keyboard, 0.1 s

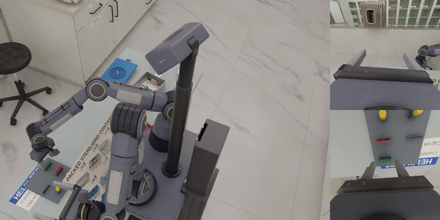R -470 1344 799, -3 100 2, -41 0 -91, 58. L -314 1003 451, -96 7 26, 27 10 96, 110. Base. Camera 1421, 5 76 65, 100 -6 0

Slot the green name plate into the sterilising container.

R> a1
